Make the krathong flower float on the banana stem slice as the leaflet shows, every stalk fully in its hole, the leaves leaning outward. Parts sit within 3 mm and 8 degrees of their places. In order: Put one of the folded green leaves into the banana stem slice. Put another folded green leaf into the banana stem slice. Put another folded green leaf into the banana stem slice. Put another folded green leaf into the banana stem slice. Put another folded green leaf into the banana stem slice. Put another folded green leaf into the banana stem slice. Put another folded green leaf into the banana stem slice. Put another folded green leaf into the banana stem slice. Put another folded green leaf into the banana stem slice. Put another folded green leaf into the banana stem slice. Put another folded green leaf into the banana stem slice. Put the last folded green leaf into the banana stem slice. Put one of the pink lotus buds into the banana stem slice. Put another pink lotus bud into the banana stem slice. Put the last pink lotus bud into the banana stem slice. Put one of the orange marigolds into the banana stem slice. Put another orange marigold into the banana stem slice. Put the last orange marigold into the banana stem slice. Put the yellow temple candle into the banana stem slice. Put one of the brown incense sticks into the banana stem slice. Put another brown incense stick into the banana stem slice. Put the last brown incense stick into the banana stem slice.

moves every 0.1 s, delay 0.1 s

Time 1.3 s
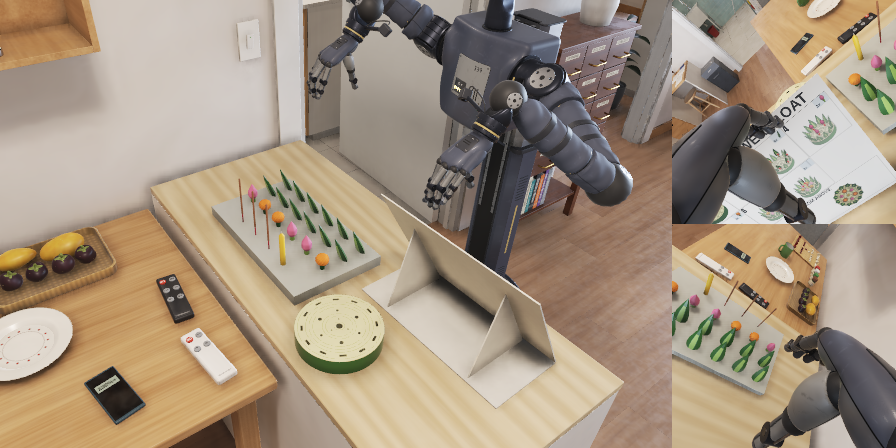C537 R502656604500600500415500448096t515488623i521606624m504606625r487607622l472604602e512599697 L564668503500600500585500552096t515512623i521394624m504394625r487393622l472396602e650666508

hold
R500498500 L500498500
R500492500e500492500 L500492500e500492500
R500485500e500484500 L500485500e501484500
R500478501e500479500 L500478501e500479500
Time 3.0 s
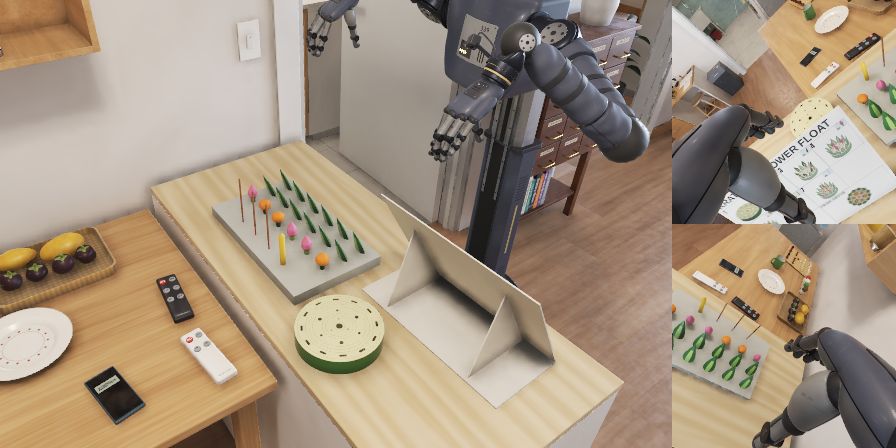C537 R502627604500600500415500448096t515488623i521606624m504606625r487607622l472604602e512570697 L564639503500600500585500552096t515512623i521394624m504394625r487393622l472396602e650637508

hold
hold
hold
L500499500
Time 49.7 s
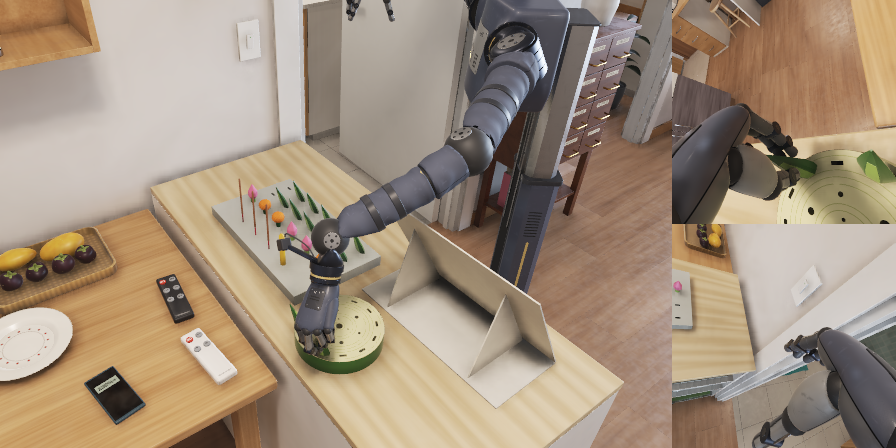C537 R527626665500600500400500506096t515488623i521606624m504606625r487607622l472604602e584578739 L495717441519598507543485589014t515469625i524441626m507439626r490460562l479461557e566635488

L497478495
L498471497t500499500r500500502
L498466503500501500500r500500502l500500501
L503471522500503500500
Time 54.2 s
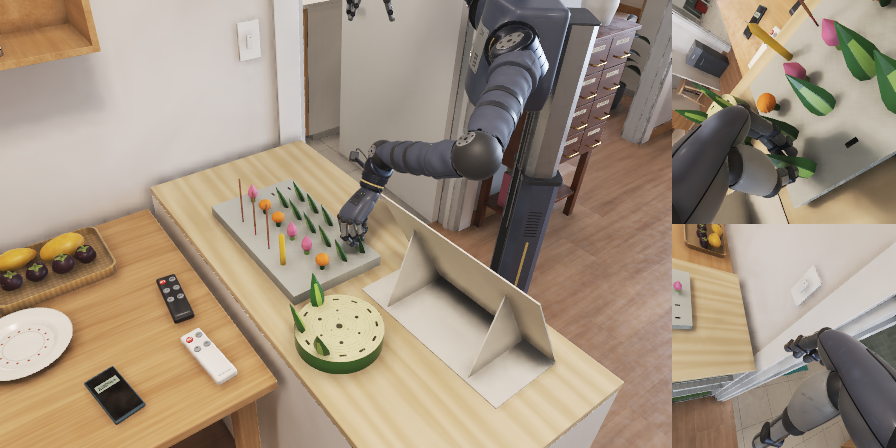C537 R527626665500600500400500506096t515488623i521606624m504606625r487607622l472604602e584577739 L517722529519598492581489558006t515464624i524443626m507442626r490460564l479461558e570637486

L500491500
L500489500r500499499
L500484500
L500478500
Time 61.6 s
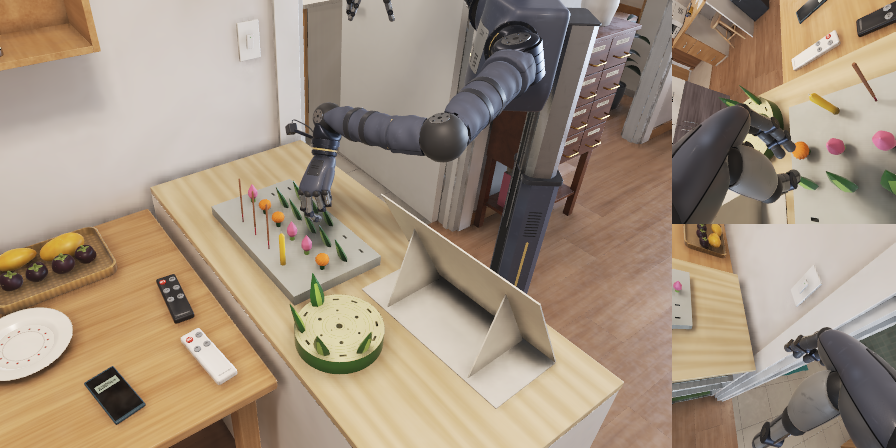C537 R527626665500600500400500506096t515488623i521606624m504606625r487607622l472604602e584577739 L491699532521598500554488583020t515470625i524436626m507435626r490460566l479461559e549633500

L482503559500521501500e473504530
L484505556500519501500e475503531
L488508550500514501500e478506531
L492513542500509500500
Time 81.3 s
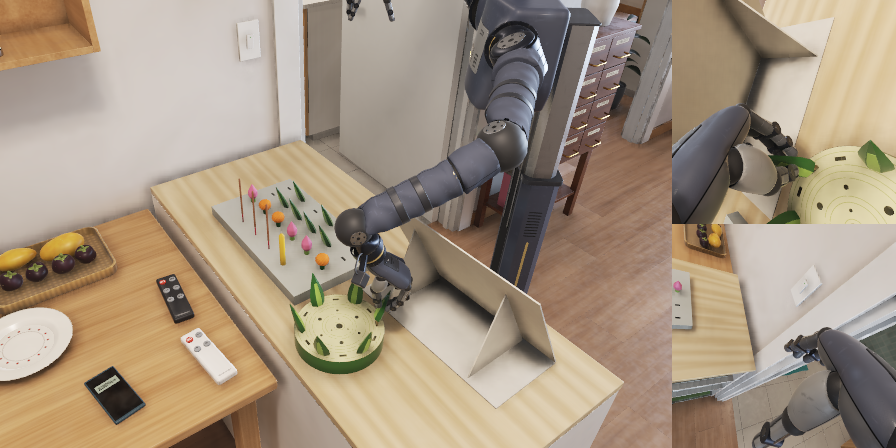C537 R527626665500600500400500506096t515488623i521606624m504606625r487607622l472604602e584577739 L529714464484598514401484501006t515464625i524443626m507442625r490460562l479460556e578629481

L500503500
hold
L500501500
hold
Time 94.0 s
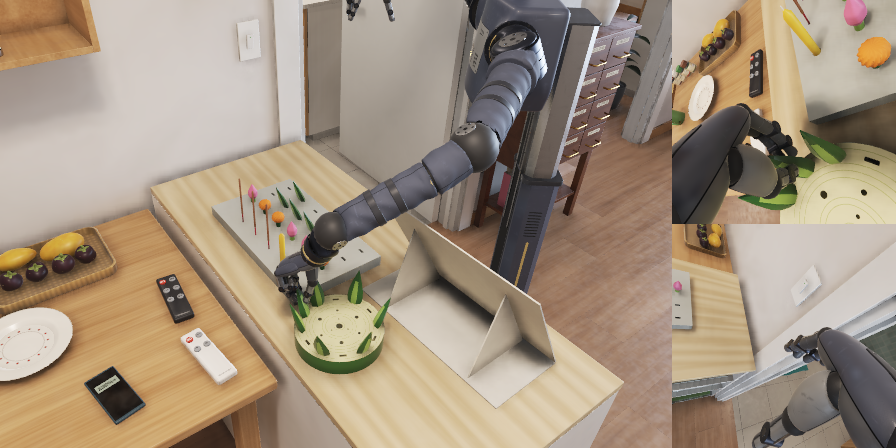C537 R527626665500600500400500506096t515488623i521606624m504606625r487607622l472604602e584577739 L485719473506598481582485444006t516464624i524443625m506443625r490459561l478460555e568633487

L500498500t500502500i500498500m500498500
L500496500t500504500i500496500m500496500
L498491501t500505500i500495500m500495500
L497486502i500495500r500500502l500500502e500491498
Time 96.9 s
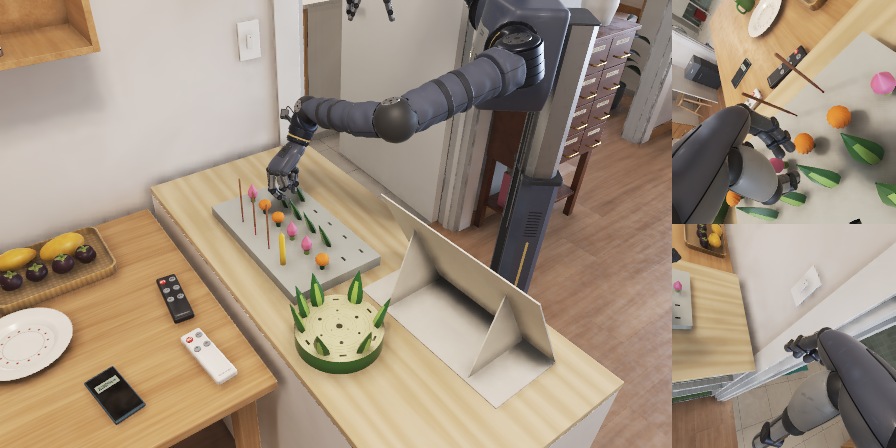C537 R527626665500600500400500506096t515488623i521606624m504606625r487607622l472604602e584577739 L471709560519598492580489559020t515471624i524436625m507436625r490460566l479461559e534635520

L501502500t500498500i500501500m500501500
L503509501t501490498i499504499m500504499r500500499l500500499
L505515503t500497500i500503500m500503500r500500501l501500500
L506519504t501490497i499505498m499505498r500500499l500500499
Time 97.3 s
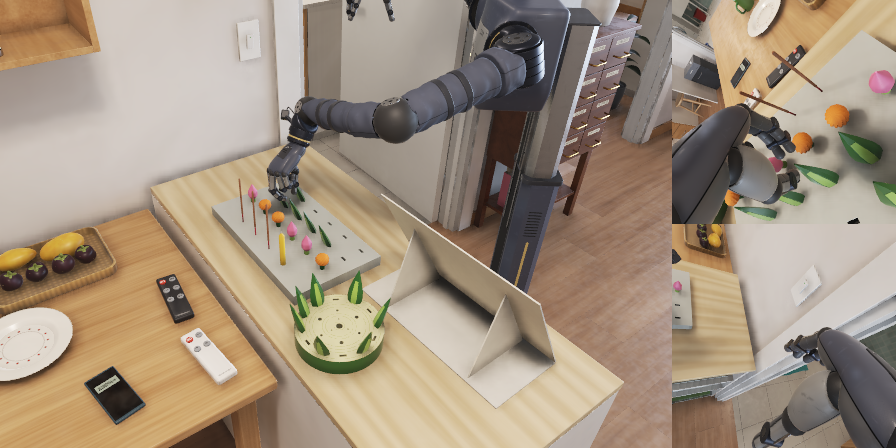C537 R527626665500600500400500506096t515488623i521606624m504606625r487607622l472604602e584577739 L472711561519598492580489558013t515466623i523438625m507438625r490460565l479461559e534637521

L506521504t500504501i500499501m500499501r499500500
L506519504t500497500i500501500m500502500
L505515503t501490497i500505499m500505498r500499498l500499498
L503510502t500501500i501500500m500500501r500500501l500500501
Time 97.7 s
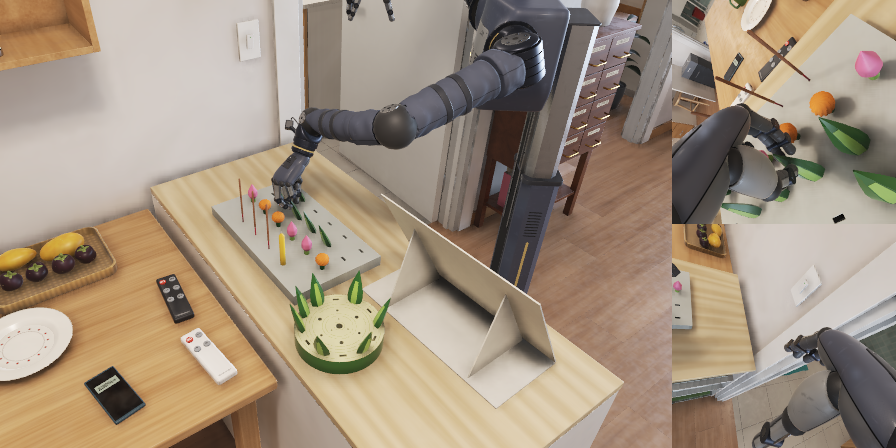C537 R527626665500600500400500506096t515488623i521606624m504606625r487607622l472604602e584577739 L475719563519598492580489558009t515464623i523440625m506440625r490460565l478461559e534642522

L502507502t500506502m500498501e499501503
Lt500508502i500497501m500497501r500500502e500500501
hold
Lt500501500m500499500l501500500
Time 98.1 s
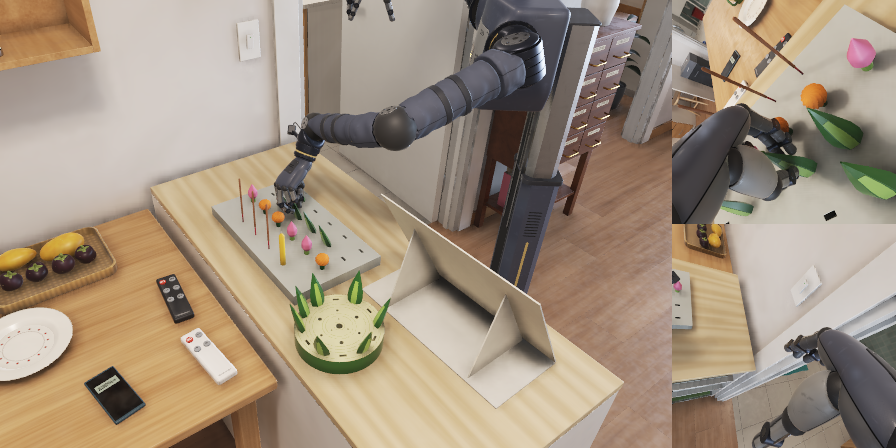C537 R527626665500600500400500506096t515488623i521606624m504606625r487607622l472604602e584577739 L475722563519598492580489558014t515468624i524439625m506439625r490460566l478461560e534642523

hold
Lt500499500m500501500
hold
L500500500t500498500i500501500m500501500
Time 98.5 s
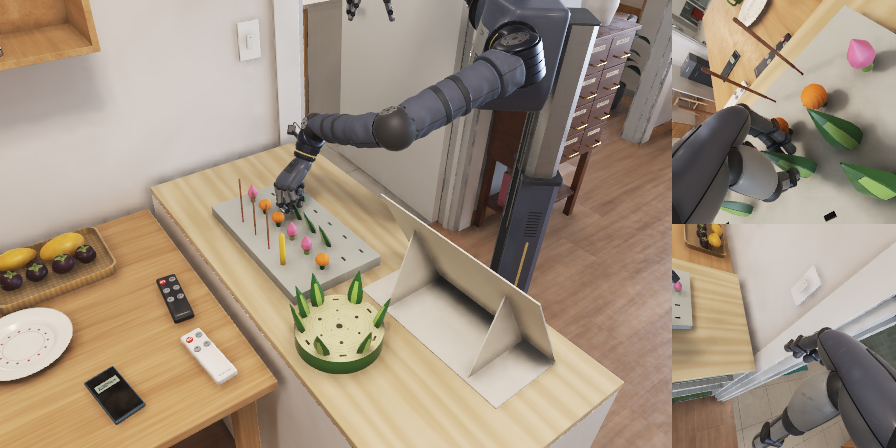C537 R527626665500600500400500506096t515488623i521606624m504606625r487607622l472604602e584577739 L475722563519598492580489558014t515468624i524439625m506439625r490460566l479461560e534642523

Lt500495500i500505500m500505500
hold
Lt500495500i500505500m500505500
Lt500501500i500505500m500500499
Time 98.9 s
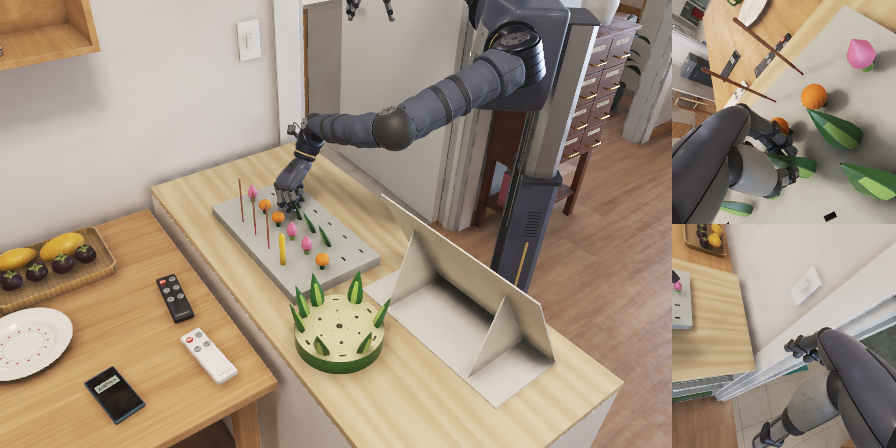C537 R527626665500600500400500506096t515488623i521606624m504606625r487607622l472604602e584577739 L475722563519598492580489558007t515465625i524443626m506442626r490460566l479461560e534642523

L501498500t500496499i500502499m500502499r500500499l500500499
L501496500r500500497l500500498
L500493500t500493498m500503499
L500491500r500500497l500499498
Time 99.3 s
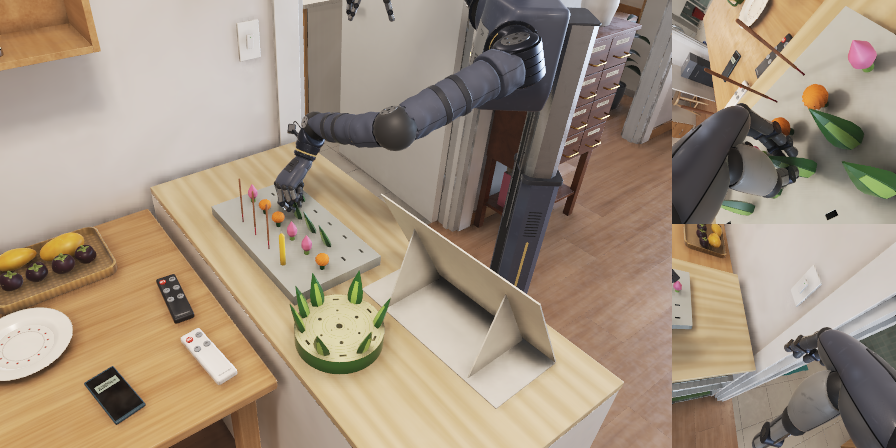C537 R527626665500600500400500506096t515488623i521606624m504606625r487607622l472604602e584577739 L475720563519598492580489558006t515464625i524444625m506443625r490460564l479461558e534641522

L500487500
L500482500
L500473499
L500466499e499481492
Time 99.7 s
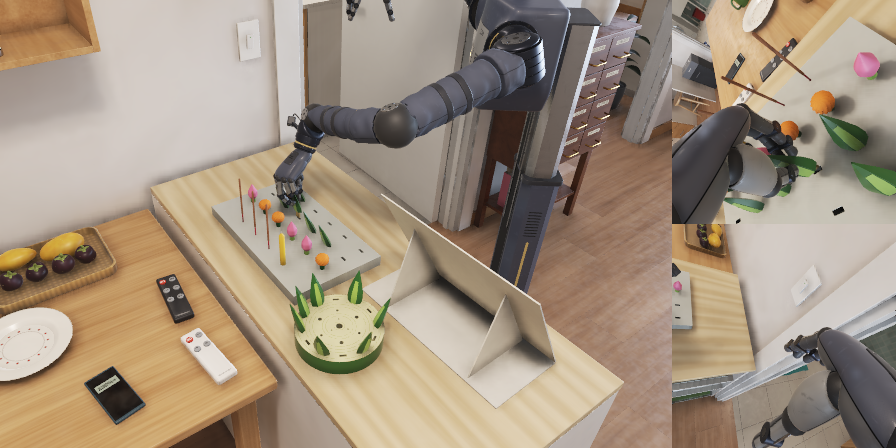C537 R527626665500600500400500506096t515488623i521606624m504606625r487607622l472604602e584577739 L475712563519598492580489558006t515464624i524443625m506443625r490460562l478460557e534638520

L501458496e501477488
L503454489e504478485
L507463472500497500500e513480474
L512479452500493500500
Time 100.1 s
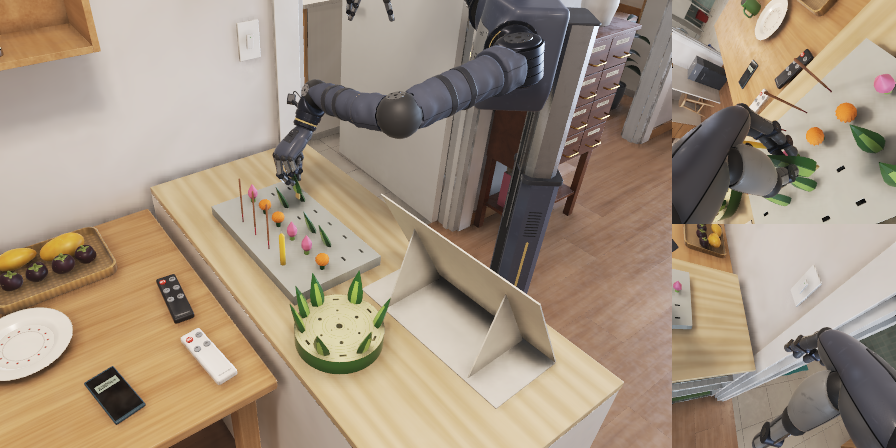C537 R527626665500600500400500506096t515488623i521606624m504606625r487607622l472604602e584577739 L477695558518598492580490560006t515464624i524443625m506443625r490460562l478460557e537629513

L515492440501489499500
L516499437501487499500
L516504438501486499500
L516505439501485500500e531496472
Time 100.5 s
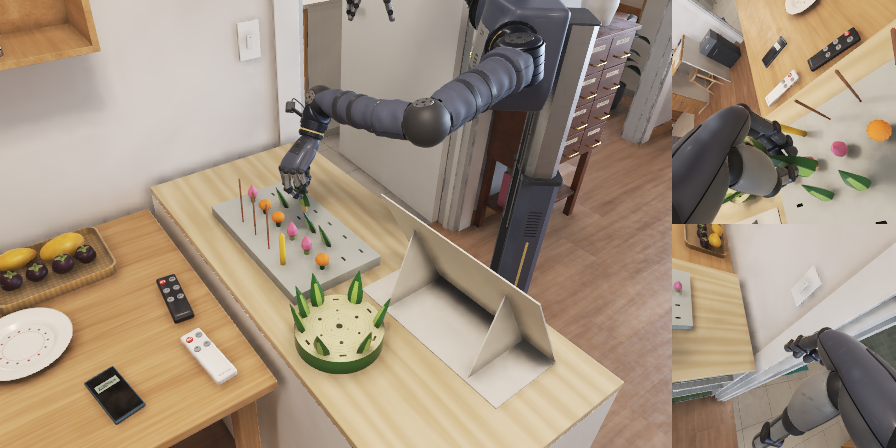C537 R527626665500600500400500506096t515488623i521606624m504606625r487607622l472604602e584577739 L484694532520598497568488573006t515464624i524443625m506443625r490460562l478460557e550627498

L515504439500485500500t501496499i499503499r500499499l501500499e529494476
L515504438500485500500e530495478
L516505437501486499500e529497481
L516505437501486499500e526496484
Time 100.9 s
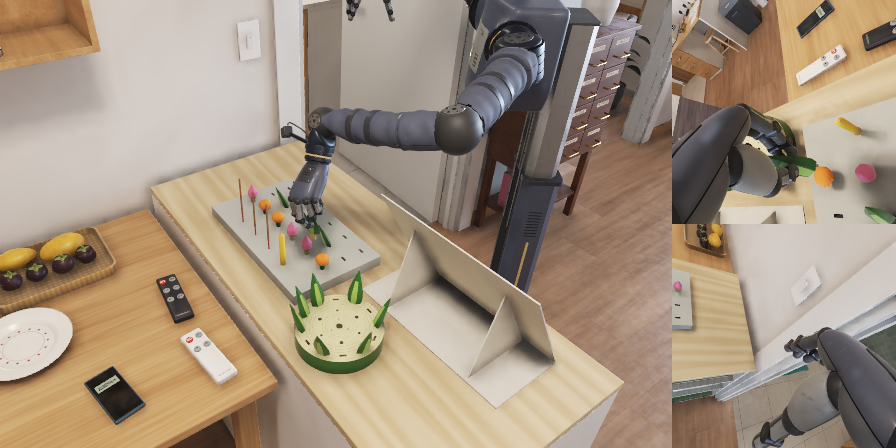C537 R527626665500600500400500506096t515488623i521606624m504606625r487607622l472604602e584577739 L490696505520598503550487586006t516464625i524443625m506443625r490459562l479460556e563625488

L516504438500485500500
L516504438500485501500
L516504438500486501500
L516504438500486500500
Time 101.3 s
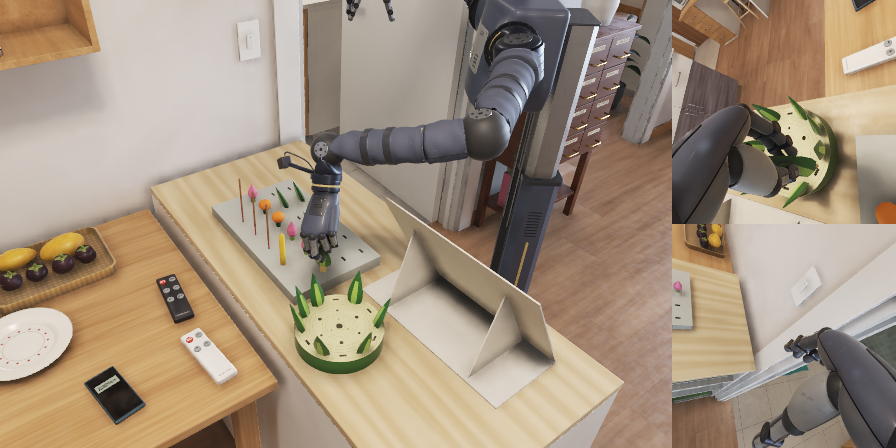C537 R527626665500600500400500506096t515488623i521606624m504606625r487607622l472604602e584578739 L497698479519598508530486594006t516464625i524443625m506443625r490459561l479460556e572624483

L516505439501485500500
L515506440501486501500
L515508444500488500500
L513510450500490500500e498500502
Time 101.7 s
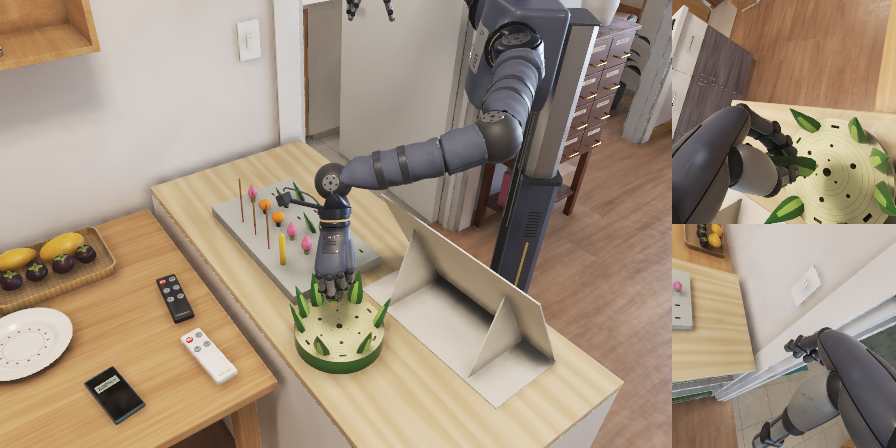C537 R527626665500600500400500506096t515488623i521606624m504606625r487607622l472604602e584578739 L504700453516598514511485598006t516464625i524443625m506443625r490459561l479460556e576625482

L510514460500493500500
L508518469499496501500
L505521481499498500500
L502520491
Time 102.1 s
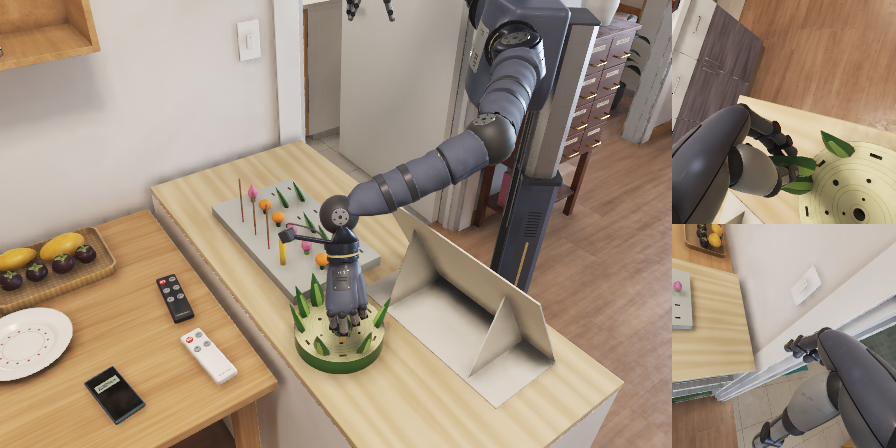C537 R527626665500600500400500506096t515488623i521606624m504606625r487607622l472604602e584577739 L507708439515598515503484599006t516464625i524443625m506443625r490459561l479460556e572627484

L500514498
hold
hold
hold
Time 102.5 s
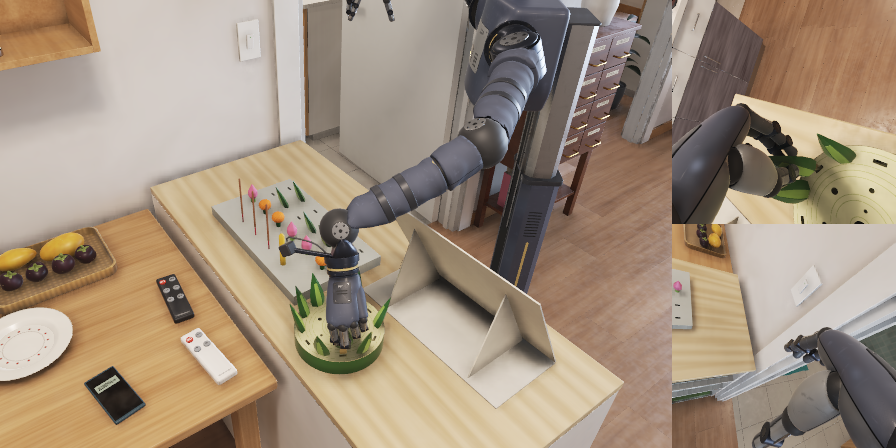C537 R527626665500600500400500506096t515488623i521606624m504606625r487607622l472604602e584577739 L507711439515598515503485599006t516464625i524443625m506443625r490459561l479460556e571629484

L501500500t499495499i500502500
L500501500
L499503500502502500500
L498504501503503500500
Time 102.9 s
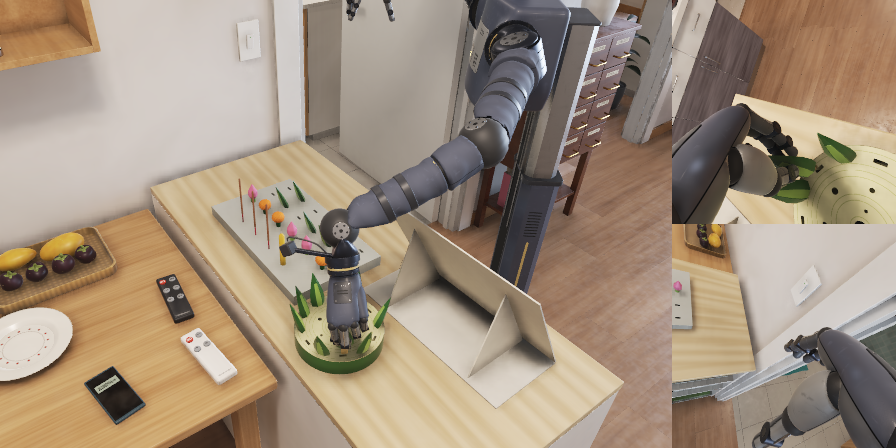C537 R527626665500600500400500506096t515488623i521606624m504606625r487607622l472604602e584577739 L507712439515598515504484599006t515464625i524443626m506443625r490459561l479460556e570629485

L499504500
L501504500
L501504500
L501504500
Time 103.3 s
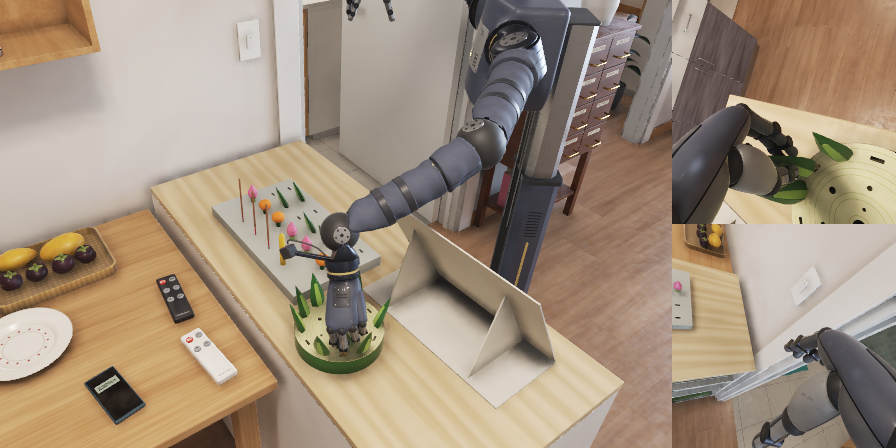C537 R527626665500600500400500506096t515488623i521606624m504606625r487607622l472604602e584577739 L507714439516597517506482598006t515464625i524443626m506443625r490459561l479460556e570630485

L500504500
L500505501
L500504501500500499500
hold
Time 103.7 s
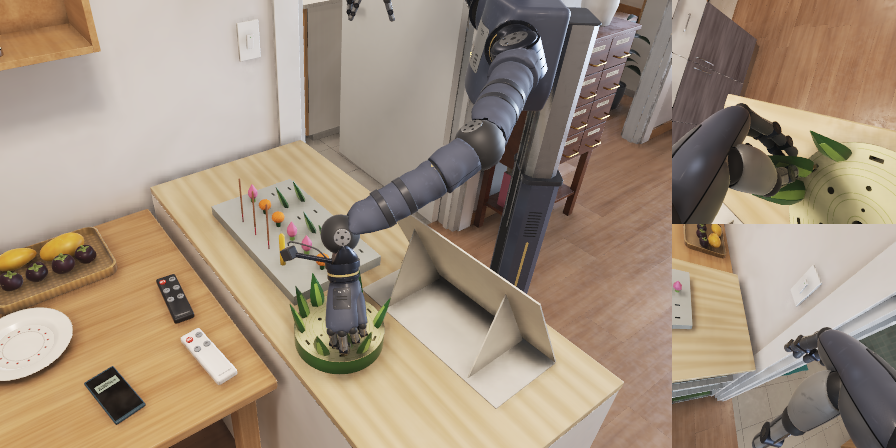C537 R527626665500600500400500506096t515488623i521606624m504606625r487607622l472604602e584577739 L507715439516597517506482598006t515464625i524443626m506443625r490459561l479460556e569631485

hold
hold
L500500500
L500498500t502495498
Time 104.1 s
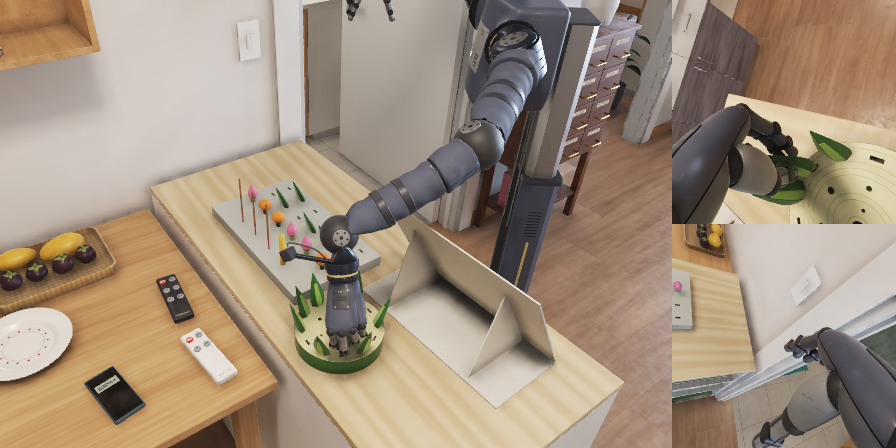C537 R527626665500600500400500506096t515488623i521606624m504606625r487607622l472604602e584577739 L507715439516597517506482598006t515464625i524443626m506443625r490459561l479460556e569631485

L500496500
L500495499
hold
hold
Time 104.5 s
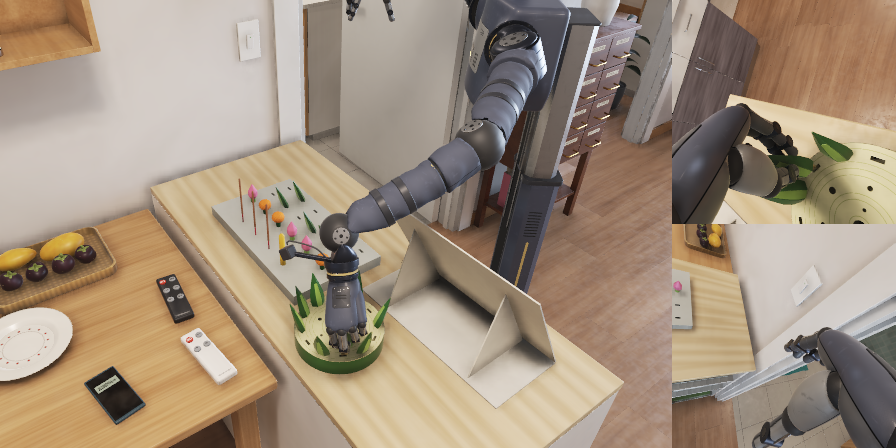C537 R527626665500600500400500506096t515488623i521606624m504606625r487607622l472604602e584577739 L507713439516597517506482598006t516464624i524443626m506443625r490459561l479460556e570630485

hold
hold
L500501501500503503500
L499501502500505505500t500495499i499503499m500502500
hold
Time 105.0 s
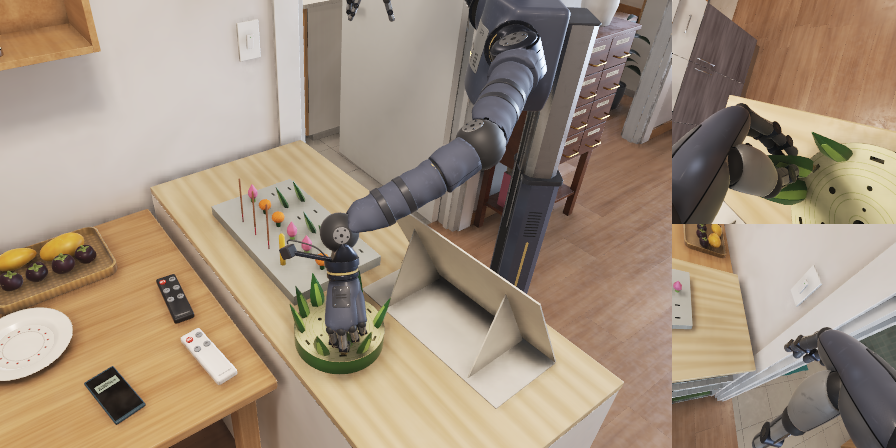C537 R527626665500600500400500506096t515488623i521606624m504606625r487607622l472604602e584577739 L507714439514598516509483598006t516464624i524443626m506443625r490459561l479460556e572629484

L500501500500501501500
L500503501
L500503501
L501503500
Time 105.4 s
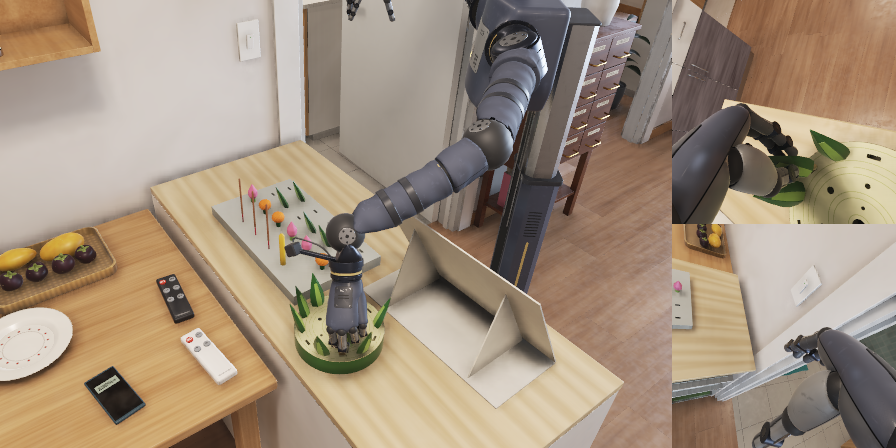C537 R527626665500600500400500506096t515488623i521606624m504606625r487607622l472604602e584577739 L507714439513598516511483598006t515464625i524443626m507443626r490459561l479460556e572630484

L501503499
L501504500
L500505501
hold
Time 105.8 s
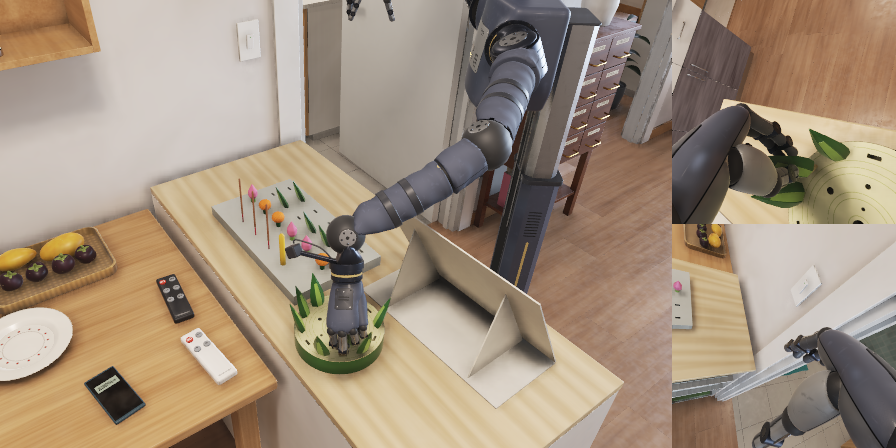C537 R527626665500600500400500506096t515488623i521606624m504606625r487607622l472604602e584577739 L507715439513598516511483598006t515464625i524444626m507443626r490459561l479460556e572630484

hold
hold
Lt501495499m500503498
hold
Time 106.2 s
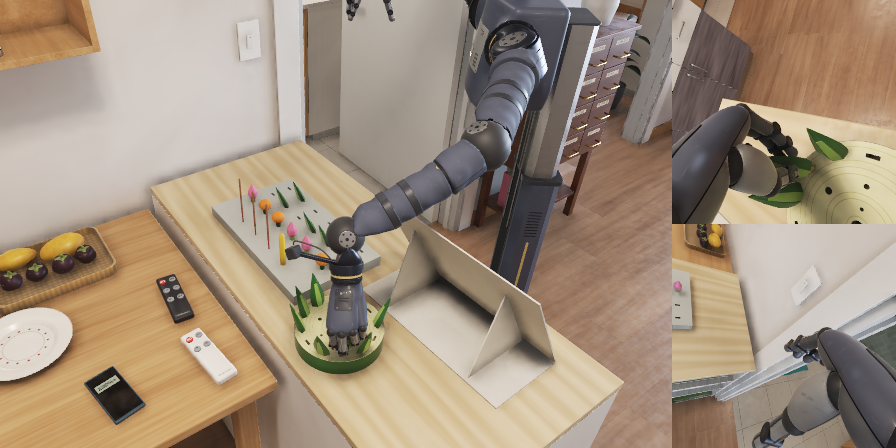C537 R527626665500600500400500506096t515488623i521606624m504606625r487607622l472604602e584577739 L507716439513598516511483598006t515464625i524444626m507442626r490459561l479460556e572630484

L500499500
L500498500
L500497499
L500496499
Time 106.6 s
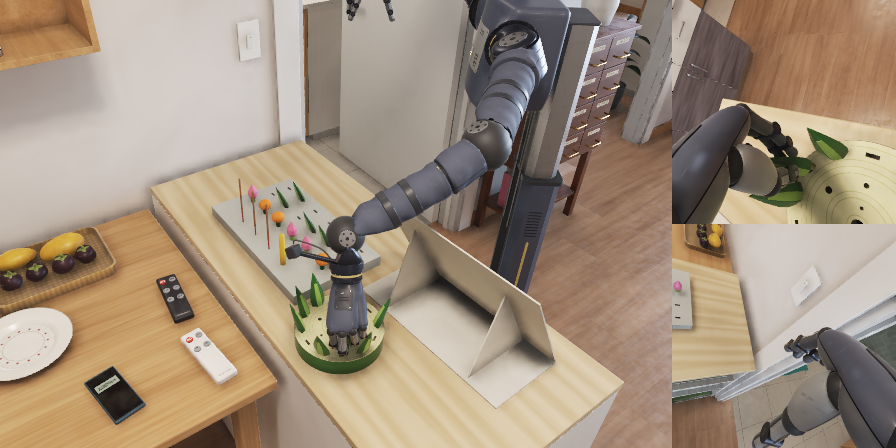C537 R527626665500600500400500506096t515488623i521606624m504606625r487607622l472604602e584577739 L507715439513598516511483598006t515464625i524444626m507442625r490459561l479460556e572630484

L500496500
hold
hold
hold
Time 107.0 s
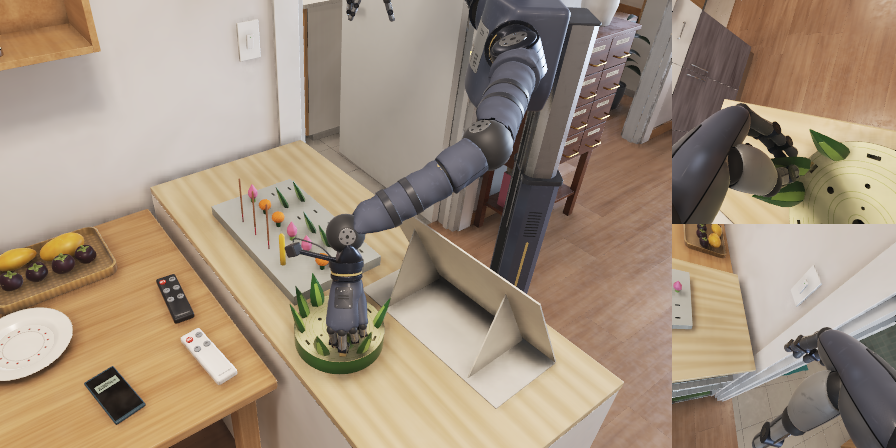C537 R527626665500600500400500506096t515488623i521606624m504606625r487607622l472604602e584577739 L507714439513598516511483598006t515465625i524444626m507443625r490459561l479460556e573630484

L499501500502499498500
L498501500504498496500
L498501500505498495500
L498501500505498496500
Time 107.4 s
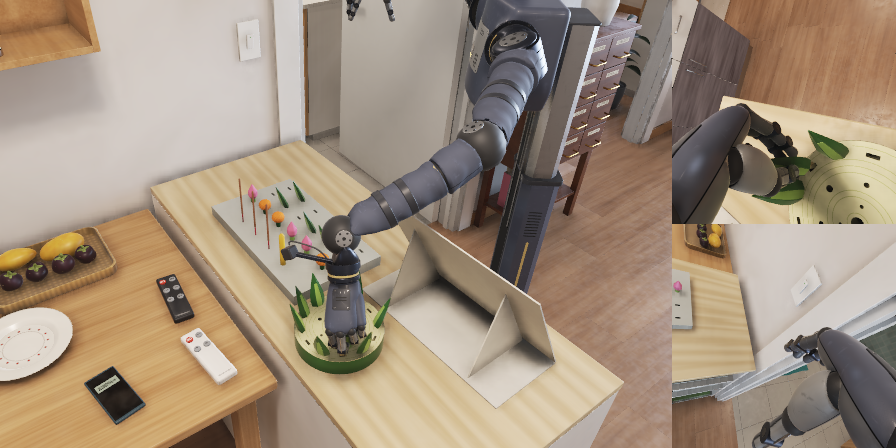C537 R527626665500600500400500506096t515488623i521606624m504606625r487607622l472604602e584577739 L507715439517596521508478597006t515465625i524444626m507443625r490459561l479460556e568631486

L499501500
L500501500501500499500
L501502499
L501502499
